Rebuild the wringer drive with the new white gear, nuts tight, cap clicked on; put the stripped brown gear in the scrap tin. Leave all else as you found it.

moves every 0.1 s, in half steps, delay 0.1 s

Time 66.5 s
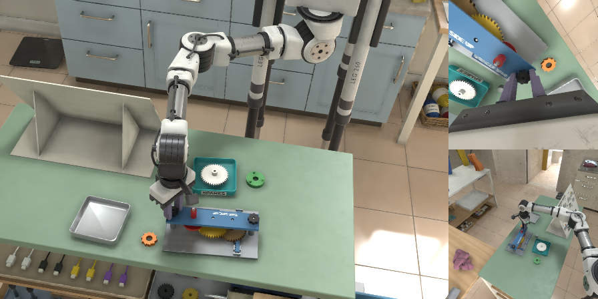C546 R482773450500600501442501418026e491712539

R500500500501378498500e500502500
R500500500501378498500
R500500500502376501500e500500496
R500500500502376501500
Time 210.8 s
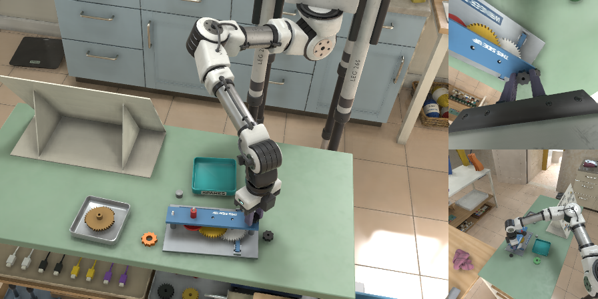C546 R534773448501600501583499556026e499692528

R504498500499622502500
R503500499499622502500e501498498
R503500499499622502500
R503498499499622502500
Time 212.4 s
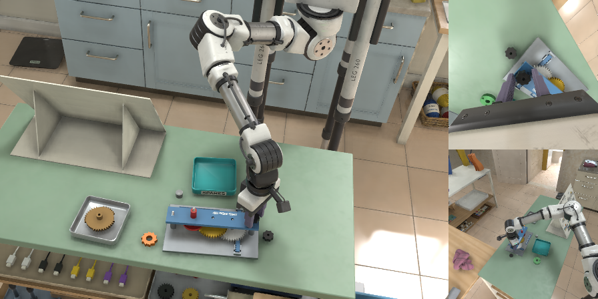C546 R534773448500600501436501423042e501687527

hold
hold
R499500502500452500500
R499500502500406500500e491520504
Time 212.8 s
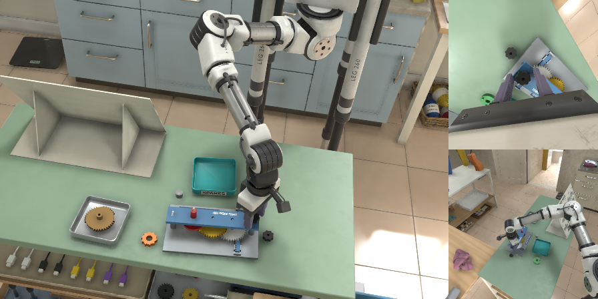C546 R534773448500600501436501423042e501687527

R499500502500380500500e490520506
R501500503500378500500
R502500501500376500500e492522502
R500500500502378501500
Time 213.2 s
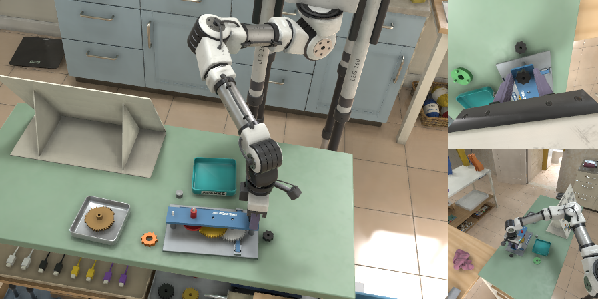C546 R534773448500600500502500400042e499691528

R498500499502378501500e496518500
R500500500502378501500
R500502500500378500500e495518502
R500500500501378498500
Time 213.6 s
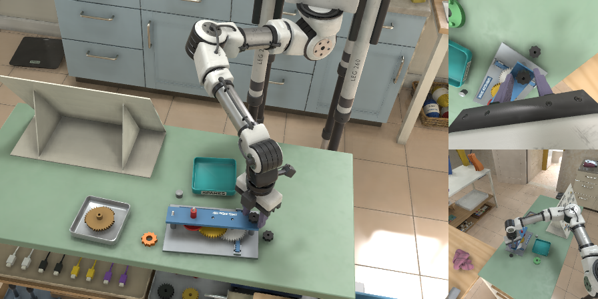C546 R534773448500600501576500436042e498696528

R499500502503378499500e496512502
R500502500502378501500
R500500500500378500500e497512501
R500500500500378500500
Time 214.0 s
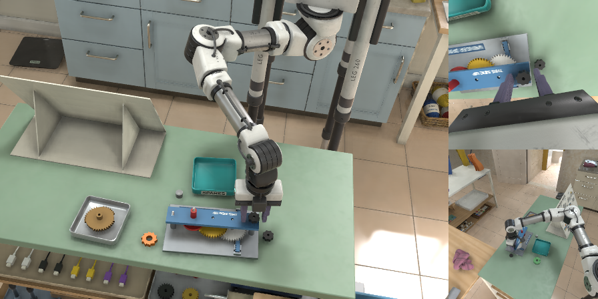C546 R534773448500600501599499514042e497699528

R499500502500378500500e497512501
R500502500500376500500
R500500500500376500500e499512497
R500500500500378500500
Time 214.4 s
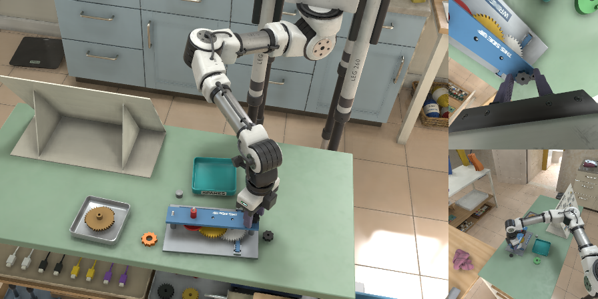C546 R534773448500600501555499584042e496702529

R500500500500378500500e499506502
R500500500502378501500
R500500500502378501500e500506500
R500500500500378500500
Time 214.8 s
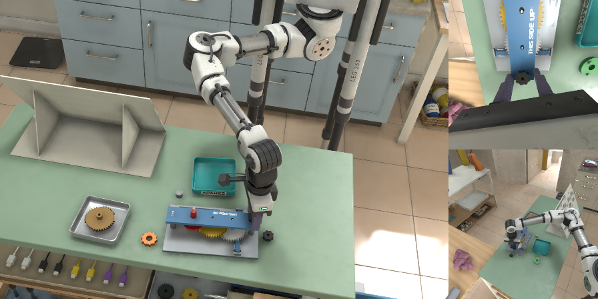C546 R534773448500600501474499596042e496705529

R500500500500378500500e498510499
R500500500501378498500
R502500501501378498500e500502500
R500502500500384500460
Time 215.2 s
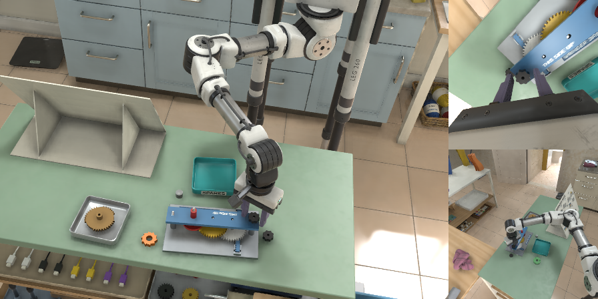C546 R534773448500600501410500544042e495707529

R500500500500424500460
R500498500500468500460
R500500500500494500460
hold
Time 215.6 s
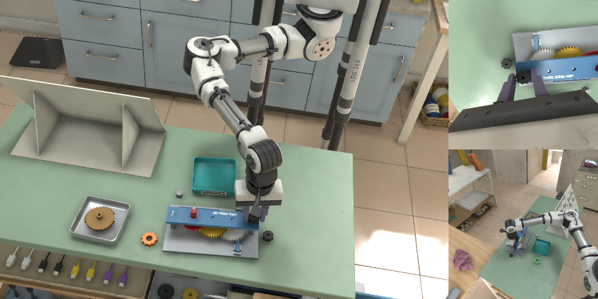C546 R534773448501600501400501491027e495708529

hold
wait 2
R501500498500548500500e501494498
R501500498499596502500
R501500498499620502500e501490498
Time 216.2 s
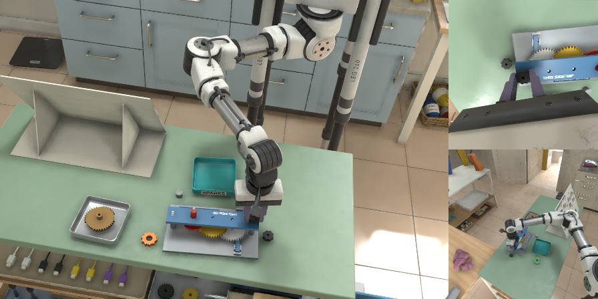C546 R534773448501600501400501500026e495708529

R500500500499622502500e501486503
R498500499499622502500
R498500499499624502500e501488503
R498500499499622502500
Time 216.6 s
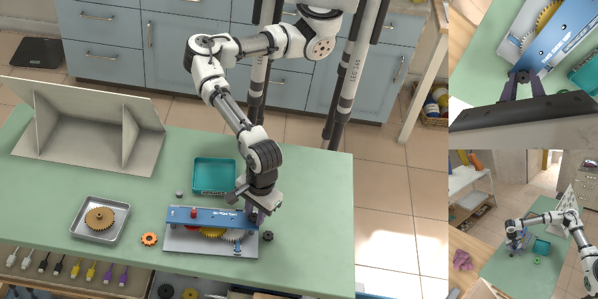C546 R534773448501600501433500575026e495706529

R497500501499622502500e502484501
R497500501499622502500
R497500501499624502500e503482499
R497500501499624502500
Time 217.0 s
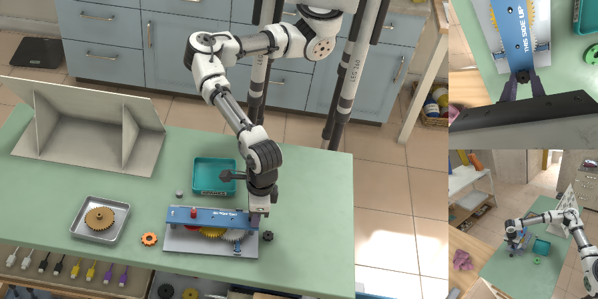C546 R534773448501600501511499599026e496704529

R498500503501622503500e503484499
R498500503501622503500
R498500503499622502500e504484498
R498500503500624500500e503476502
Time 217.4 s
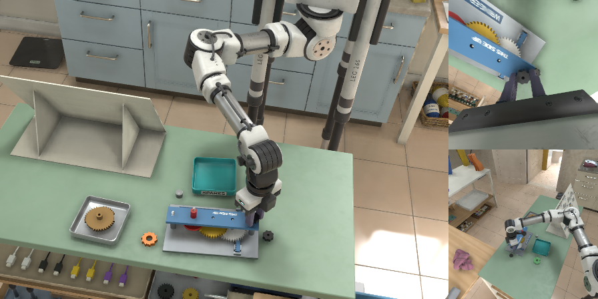C546 R534773447501600501582499557026e496702528

R498498503500624500500
R498498503502622501500
R501498503500622500500e504480500
R501498503499622502500
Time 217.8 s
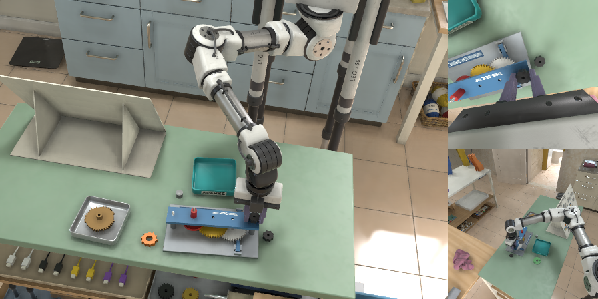C546 R534773448501600501597499476026e497698529

R502498501500622500500e507478495
R502498501500622500500
R502498501500624500500e509476496
R502498501500624500500
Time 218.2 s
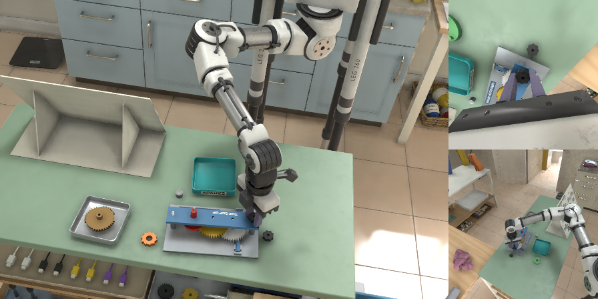C546 R533773448501600501547500412026e498695528

R503498499500622500500e509476496
R503498499500622500500
R502498497499614502516e512472495
R502498497499576502500
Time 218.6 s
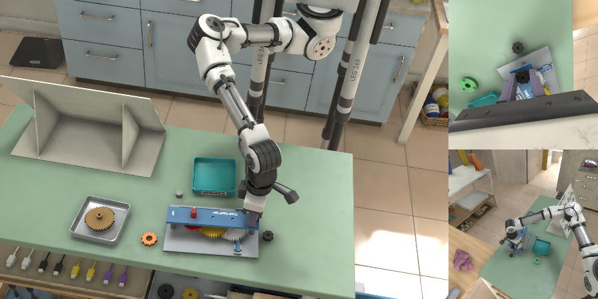C546 R533773448501600501465501406026e499690528

R502498497500532500500
hold
hold
hold
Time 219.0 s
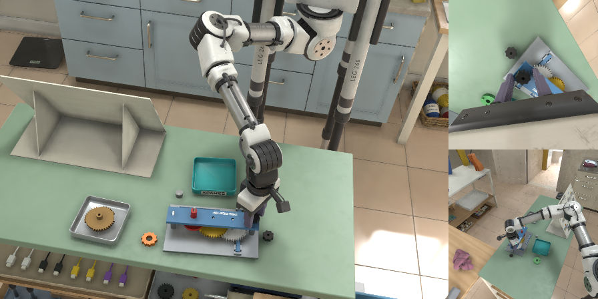C546 R534773448501600501435501424042e501688527

hold
hold
R499500502500454500500
R499500502500406500500e493514505
R500500500500380500500
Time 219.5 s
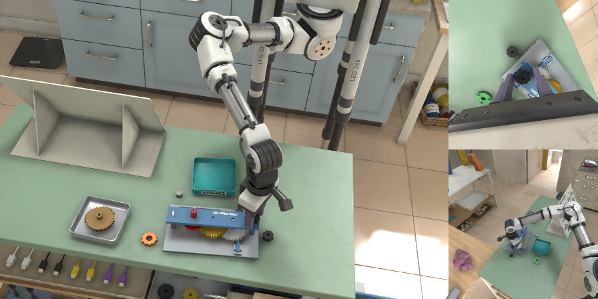C546 R534773448500600501452501413042e500689527

R500500500500378500500e492522502
R500502500500378500500
R499502502502378501500e494522499
R500502500502378501500
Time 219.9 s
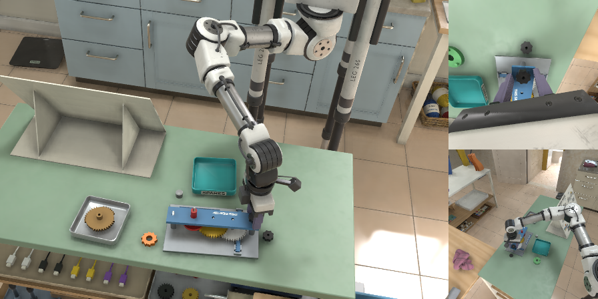C546 R534773448501600500533500406042e498693528

R500500500502376501500e496518500
R500500500501376498500e495514504
R500498500501378498500
R500500500500378500500e497518498
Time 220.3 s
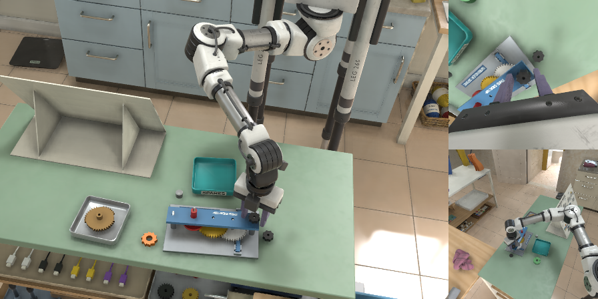C546 R534773448501600501593500463042e497697528

R500502500500378500500
R500500500502378501500e497512501
R502502501502378501500
R500500500500378500500e499510497
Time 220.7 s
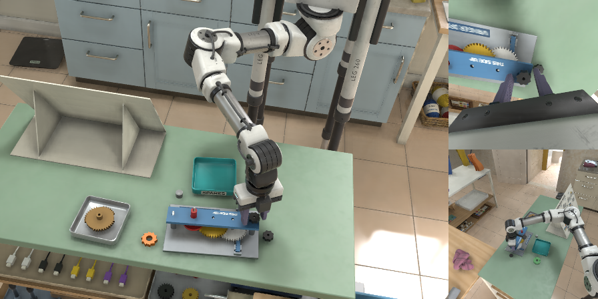C546 R534773448500600501590499544042e496701529

R500500500500378500500
R500500500500378500500e498510499
R502502501500378500500
R500500500500378500500e499506502
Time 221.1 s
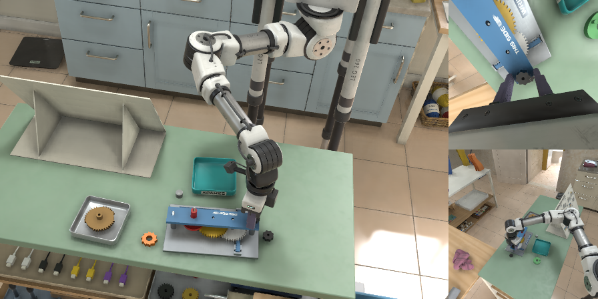C546 R534773448500600501526499596042e496704529

R500500500502378501500
R500498500502376501500e500504500
R500500500501376498500
R500500500501378498500e498506503
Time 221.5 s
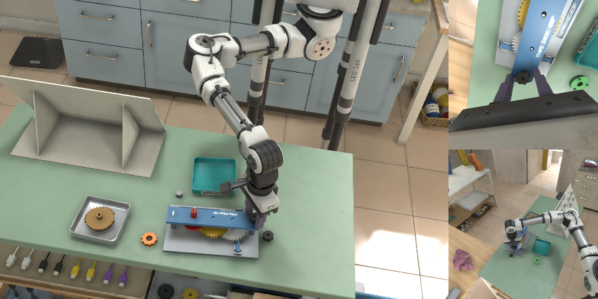C546 R534773448500600501445499583042e496705529

R500502500500378500500
R500500500500378500500e499504502
R500500500500386500460
R500500500500424500460
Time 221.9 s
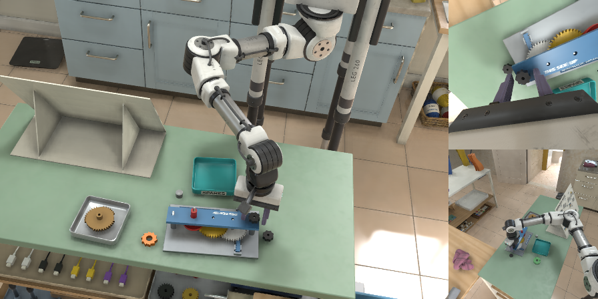C546 R534773448501600501401500515042e495707529

R500500500500468500460
R500500500500494500463
hold
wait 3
R500500500500548500500e501494498
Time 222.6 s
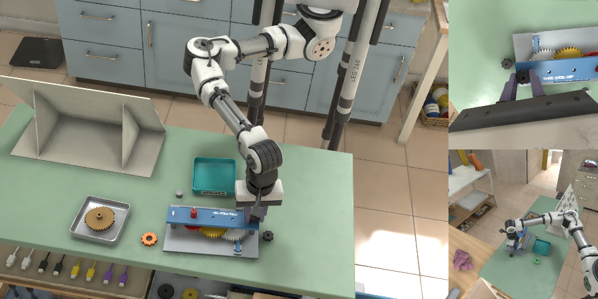C546 R534773448500600501400500491026e495708529

R500500500500594500500
R498500499500620500500e502490497
R498500499500622500500
R498500499499622502500e501484503
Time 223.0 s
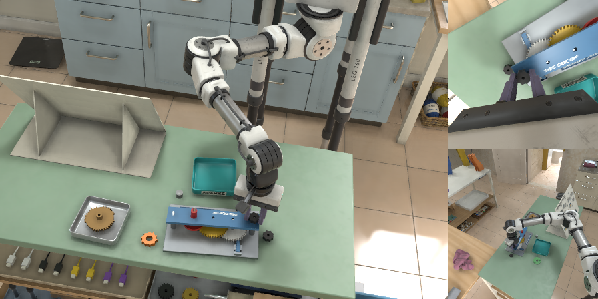C546 R534773448501600501409500541026e495707529

R497500501499622502500
R497500501499622502500e502484501
R497500501499624502500
R497500501499624502500e501484503
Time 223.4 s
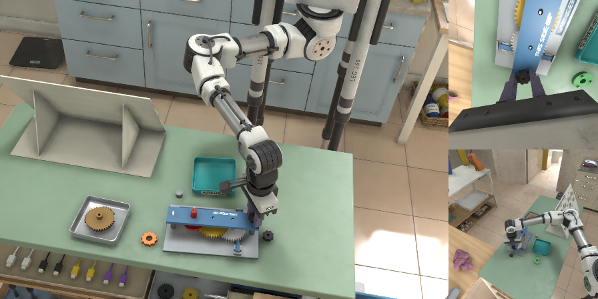C546 R534773448501600501470499595026e496705529

R497500501499622502500
R497500501499622502500e502484501
R497498501499622502500
R496498502499622502500e504484498
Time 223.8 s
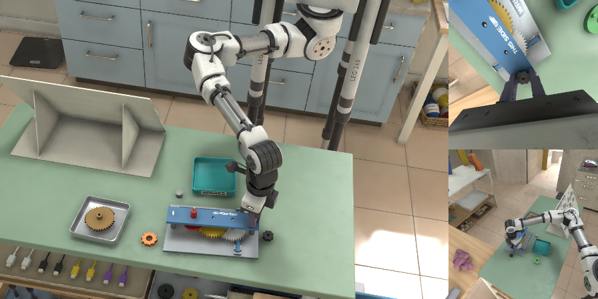C546 R534773448501600501551499586026e496703529

R498498503499622502500e504484498
R498498503499624502500e503478502
R499498502499624502500
R499498502499622502500e505478498
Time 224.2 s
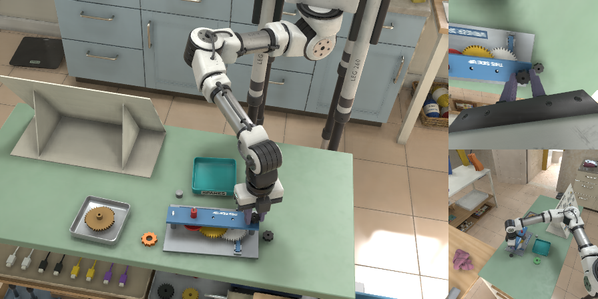C546 R534773448501600501598499519026e496700529

R499498502499622502500
R499498502500622500500e505478498
R499498502500622500500
R499498502500622500500e507478495
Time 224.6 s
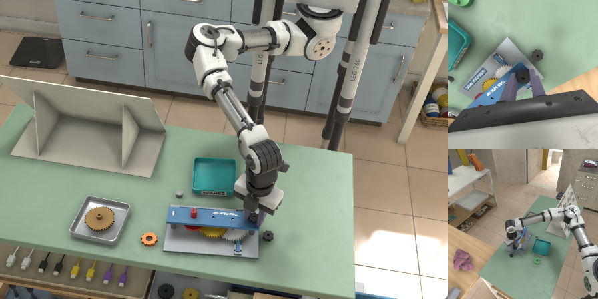C546 R534773448501600501579500439026e497697528

R500498500500622500500
R500498500500622500500e509474496
R500498500500624500500
R500498500500624500500e511472497
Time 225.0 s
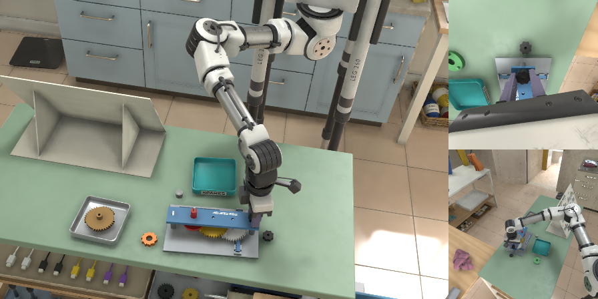C546 R534774448501600501507501400026e498693528

R501498498500614500516
R501498498500574500500
R501498498500532500500
hold
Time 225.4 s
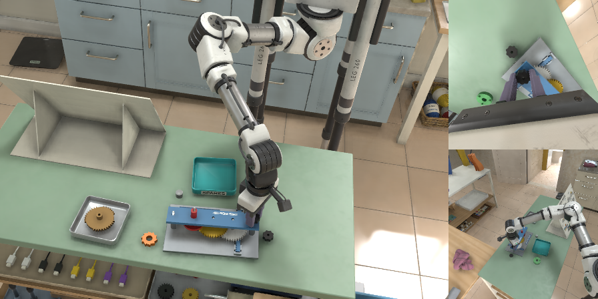C546 R534774448501600501438501421026e500689528

hold
hold
hold
hold
R500500500500456500500
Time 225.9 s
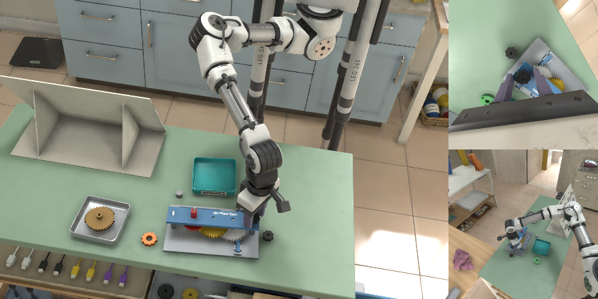C546 R534773448501600501436501423042e500689527

R500500500500412500500e495514502
R499500502500388500500
R500500500500388500500e495516502
R500500500502388501500
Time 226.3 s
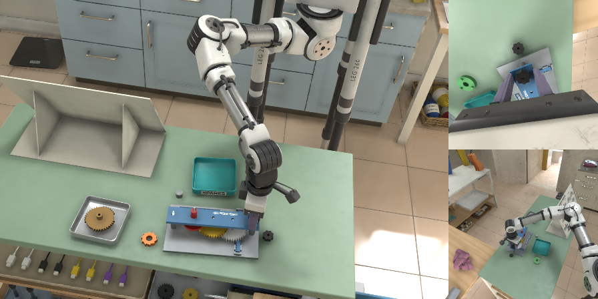C546 R534773448501600501488501401042e499691528

R500502500502386501500e495516502
R500500500500386500500
R499500502500386500500e494518503
R500502500500386500500
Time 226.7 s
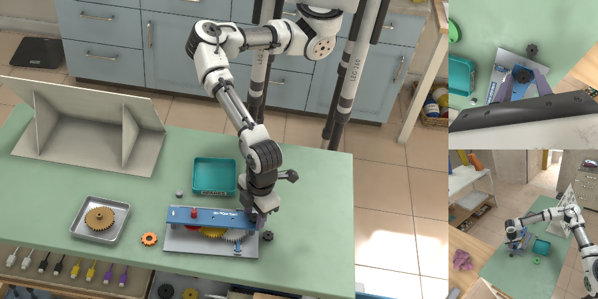C546 R534773448501600501562500421042e498695528

R500500500502386501500e496512502
R500500500502386501500
R500500500502386501500e497512501
R500502500501388498500
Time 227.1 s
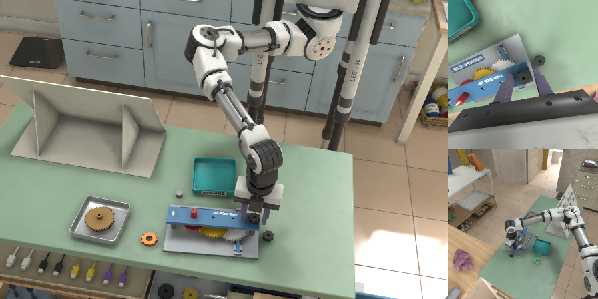C546 R534773448500600501599500488042e497699528

R500500500501388498500e497512501
R500500500500386500500
R500500500500386500500e499510497
R500500500500386500500
